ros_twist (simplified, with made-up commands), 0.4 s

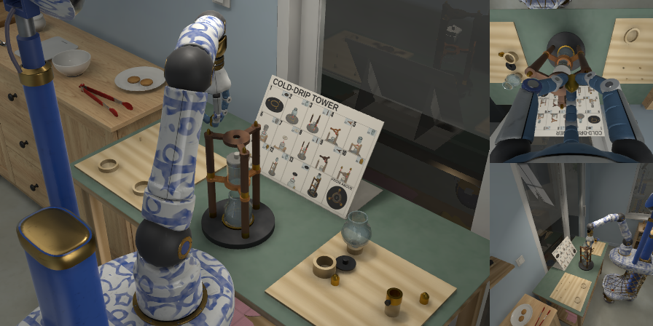R 442 254 364, -1 0 -100, 50 86 -1, 15, tips 0 -14 146, 13 8 146, -15 8 147. Base. Camera -554 -838 1256, 58 58 -57, 70 -72 -1

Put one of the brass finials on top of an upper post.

twist: {linear: {x: 0.010, y: 0.070, z: -0.043}, angular: {x: 0.00, y: 0.00, z: 0.00}}
gripper: {position: 0.000}
thumb: {thumb_x: 0.000, thumb_y: 0.000, thumb_z: 0.000}
index: {index_x: 0.000, index_y: 0.000, index_z: 0.000}
middle: {middle_x: 0.000, middle_y: 0.000, middle_z: 0.000}
cmd_vel: {linear: {x: 0.000, y: 0.000}, angular: {z: 0.000}}
